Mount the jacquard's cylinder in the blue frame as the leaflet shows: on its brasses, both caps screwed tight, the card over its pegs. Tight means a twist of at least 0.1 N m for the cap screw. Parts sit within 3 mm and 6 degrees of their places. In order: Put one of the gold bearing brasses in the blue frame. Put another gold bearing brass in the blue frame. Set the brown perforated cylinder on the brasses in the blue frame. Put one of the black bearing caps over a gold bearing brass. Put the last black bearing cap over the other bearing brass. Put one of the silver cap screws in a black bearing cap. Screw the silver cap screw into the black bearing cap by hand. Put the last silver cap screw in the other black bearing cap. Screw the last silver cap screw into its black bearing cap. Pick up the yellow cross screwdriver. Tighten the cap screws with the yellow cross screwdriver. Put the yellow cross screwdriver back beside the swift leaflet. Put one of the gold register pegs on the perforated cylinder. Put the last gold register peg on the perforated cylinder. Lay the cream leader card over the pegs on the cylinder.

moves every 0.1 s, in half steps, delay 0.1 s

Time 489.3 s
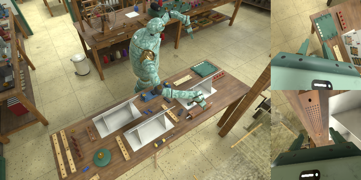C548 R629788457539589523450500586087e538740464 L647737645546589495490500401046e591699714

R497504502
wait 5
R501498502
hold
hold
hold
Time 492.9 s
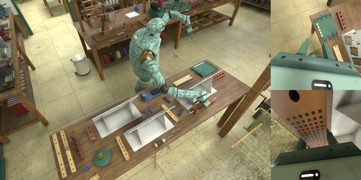C548 R642793462538590522449500586058e550744470 L647737645546589495490500401046e591699714

R507382508e503454489
R493380516e494454485
R482384524e483458482
R470390532e472460479
R458398539502500499500e464462477
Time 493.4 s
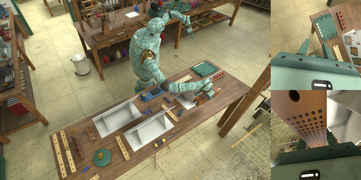C548 R640765466538590522449501586058e550733467 L647737645546589495490500401046e591698714

R449400544e455464478
R443406545e458464480
R445414544e463466484
R450424541e468470489
R464444530e480476493
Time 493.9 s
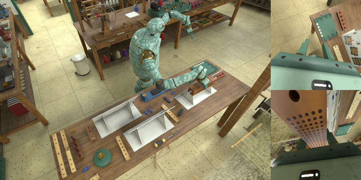C548 R627743476539590521450501586058e540724461 L647737645546589495490500401046e592699714

R477462520
R489480509
R495488503502500499500
hold
hold
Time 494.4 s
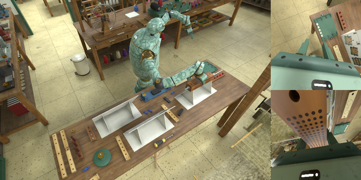C548 R623737480538590522450500586058e537720460 L647737645546589495490500401046e591699714

hold
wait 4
B500500498
B499499492
R498494501 B498499482
B497498472
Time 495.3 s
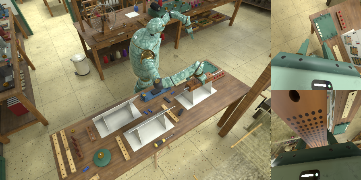C548 R621737478539590522451500587058e536720460 L647737643546589494488500401046e592699714

B496497463
B495497454
R496496500 B494497446
B493496438
B492495432
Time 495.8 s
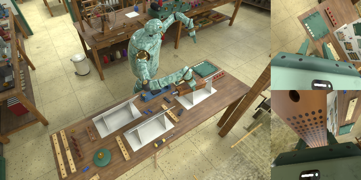C548 R598737463542590515465500594058e514720458 L650737621544589487472500404046e605699701

B491495426
B491494421
B491494418
B490494416
B490495415
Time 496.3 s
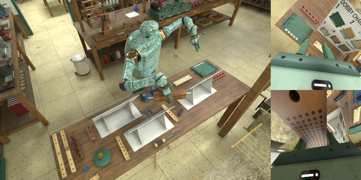C548 R552737444544590503492500600058e471720462 L646737582539589475447500415046e624699672

B490495415
B490494416
B490494418
B491495423
B492495426
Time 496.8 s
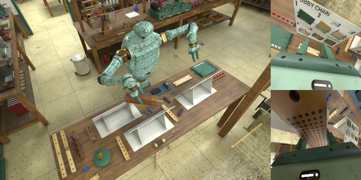C548 R498737439544589490522500597058e427720481 L629737543530589465424500435046e636699635

B493495432
B493496440
B494496447
B495497455
B496497463
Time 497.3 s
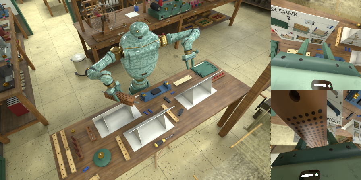C548 R459737446540589480543500590058e397720504 L610737518522589459412500453046e636699605

B497498474
B498499483
hold
hold
hold
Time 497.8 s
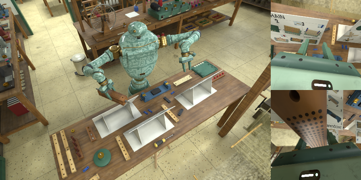C548 R448737450539589478550500587058e388720514 L603737512519589458409500459046e635699594

hold
hold
hold
hold
R527498523500494500500
R556502548500486500500
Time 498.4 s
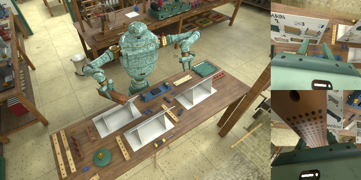C548 R448737450539590478549500587058e388720514 L603737512519589458409500459046e635699594

R579506568500480500500
R587506574500476500500
R592506578502474499500
R594506577502474499500
R594506577502476499500
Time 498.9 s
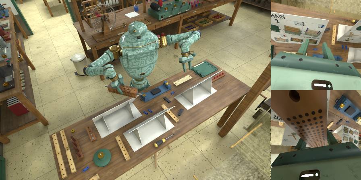C548 R469739467542590486532500595058e391721511 L603737512519589458409500459046e635699594

R592506578500476500500
R593508580500474500500
R593510580499474498500
R591514577501474497500
R588524576502474499500
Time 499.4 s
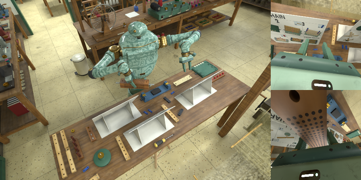C548 R493743487544590495511501599058e402723503 L603737512519589458409500459046e635699594

R584538573500474500500
R580550569500474500500
R573562566500474500500e573554483
R566572561500474500500e569566492
R561582557500474500500e560572500
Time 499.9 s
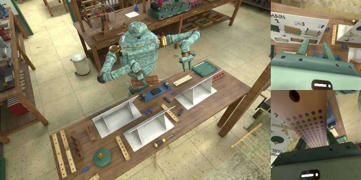C548 R514756505544590505487500599058e421731495 L603737512519589458409500459046e635698594

R556590553500476500500e556574509
R554592549500476500500e553574515
R552590549499476498500e552572521
R550590550500476500500
R550590550500476500500
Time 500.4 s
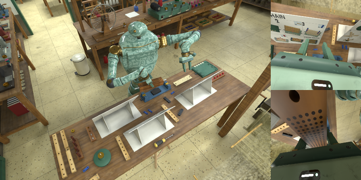C548 R529780517542590515466500594058e436750498 L603737512519589458409500459046e635699594

R551586547500478500500
R544578544499480498500
R533558532499484498500
R518534519500490500500
R508514509
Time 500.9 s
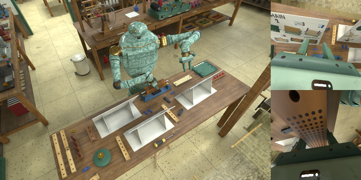C548 R540800527538590522450500587058e448764506 L603737512519589458409500459046e635699594

hold
hold
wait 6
R497496499
hold
hold
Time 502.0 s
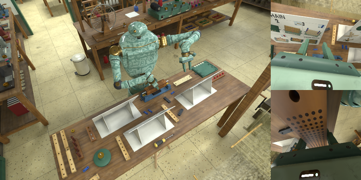C548 R541801528538590522449500586058e449765507 L603737512519589458409500459046e635699594

R498496501
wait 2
R500500500
R503504501
R505506501498500501500
R505506501
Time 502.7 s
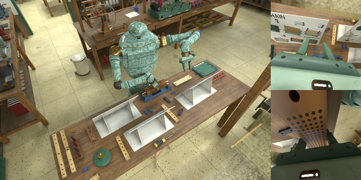C548 R541802528538590522449500586058e449765507 L603737512519589458409500459046e635699594

R505506501
R504506502
R503506501
R500506500497500499500
R500506500
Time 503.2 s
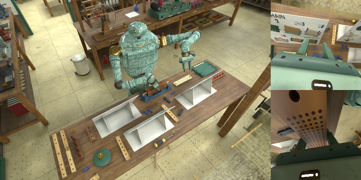C548 R542805528537590522449500586058e451766508 L603737512519589458409500459046e635699594

R498506501
R498506501
R498506501
R498508501
R498508501
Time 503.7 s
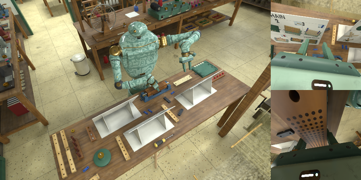C548 R542808528538590521449501586058e450768509 L603737512519589458409500459046e635699594

R498508501
R498508501e501510509
R498496501500500500500e500500500
Re500496496
hold
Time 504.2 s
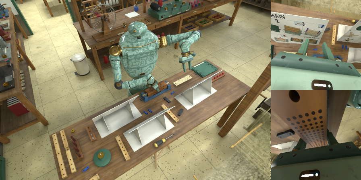C548 R542809528538590520450502586058e450769510 L603737512519589458409500459046e635699594

hold
hold
hold
R498496501501500502516 L480504474502496499500
L462512446501490497500
R494474497 L446518423502486496500
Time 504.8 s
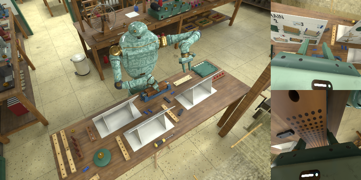C548 R543808528538590521450501587073e450768510 L601738508520589458409500458046e634697591

R486450492 L442522413502484496500
R475436485497496502500 L442528409502484496500
R462438478491488505500 L445534409501484495511
R442442464486480508500 L452546410499484498500
R427446454481474511500 L458556411497484499516
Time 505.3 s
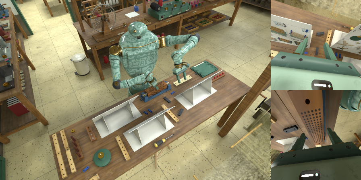C548 R536795524535592519445504584074e448761504 L587745486529589464416505445057e621689563

R419446448479472512500 L468568414497484502500
R417446449478472513500 L477576421495484503515e448542431
R417446449478472513500 L487586431495484503500e455550443
R417446449478470513500 L495594440494482501504e456556449
R418446446478470513500 L504602456495482503500
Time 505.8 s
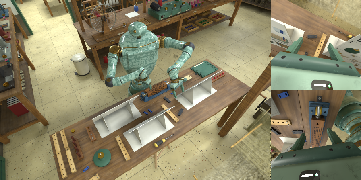C548 R515782511522597507426512566074e435744496 L580765466532589467426502433091e606698542

R417444444478470513500e441446498 L511610471497482502500
R419446448478472513500e441452502 L518612492498484501500
R418444446478472513500e440452507 L525612506500484500500
R418444446476472514500e438454513 L530604515500484500500
R419444448476470514500e439460519 L526596517500486500500
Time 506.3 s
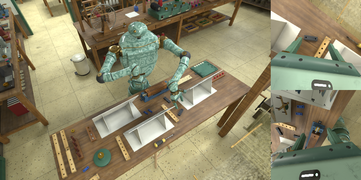C548 R494767497512599490410515542074e419731496 L584794461536589472437501422090e600715535

R419444448478470513500e440466524 L520570514500492500500
R418444446478472513500e440472528 L512542509500494500500
R418444446478472513500 L507518505
R419442445478472513500
R420444447478472513500
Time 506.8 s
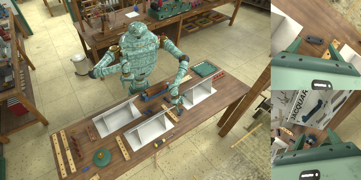C548 R473753484507596472402511514074e403723502 L587807463537589474442501418090e599724534

R420444447477472511500
R428448452478474510500
R435454457481478511500 L498498501
R454466469484484509500
R471478482490490506500
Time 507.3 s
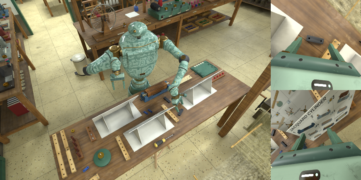C548 R455740471506590456400501490074e390721512 L587807464537589474442500418090e599724534

R486490492
hold
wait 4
R501500502
hold
R501498502
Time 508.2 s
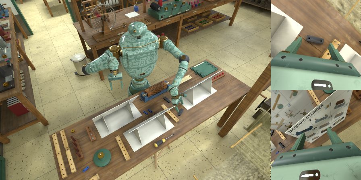C548 R453738469505588453401499488074e387721514 L587807464537589474442500418090e599724534

R501498502
hold
L501504502
L504530500499502503500
L507556496
L509560495500502500500
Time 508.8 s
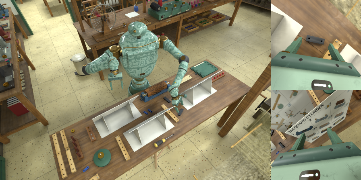C548 R453738469505588453401499488074e388721514 L588811463536590474442500419090e599726535

L510550494
L510536494
L510526494498502501500
L507514496
hold
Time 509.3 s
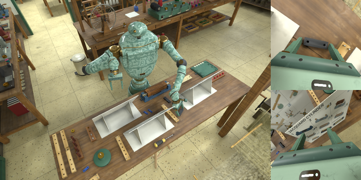C548 R453738469505588453401499488074e388721514 L590822462535590474441500419090e595735534

hold
L499500503500500500480
hold
hold
hold
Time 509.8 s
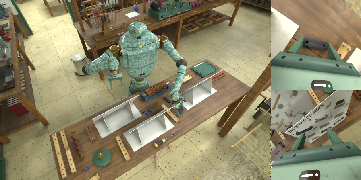C548 R453738469505588453401499488074e388721514 L590822462535590473441499420080e595735534

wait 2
L497474499500502500500
L489448497500508500500e516460500
L470422492500524500500e522442501
L451410491500540500500
L439402487500548500500
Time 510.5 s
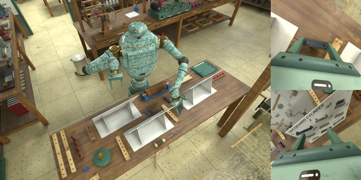C548 R453738469505588453401499488074e388721514 L586811461532590470432500427080e598729534

L436402489500550500500
L428410496500554500500
L418420506500558500500
L407434519500558500500
L401450532500558500500e506472506
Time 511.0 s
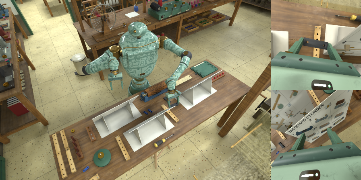C548 R453738469505588453401499488074e388721514 L568789460515590458406500467080e603716537

L398472543498556501500e501480502
L396486552498554501500
L396494556500552500500
L397496558500552500500
L397500562500552500500
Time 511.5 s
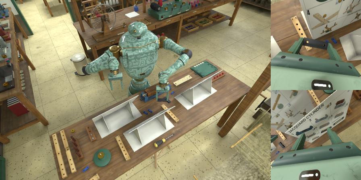C548 R453738469505588453401499488074e388721514 L542784473494590456401500515080e603712537

L401504565500552500500
L408510572500554500500
L417518581501556502500
L431530589501558502500
L445538592500556500500
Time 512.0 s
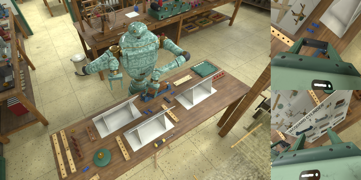C548 R453738469505588453401499488074e388721514 L519787491474590464419500559080e599715534

L461544592500552500500
L475540584501546502500
L490530562501532502500
L495520540500520500500
L498508517
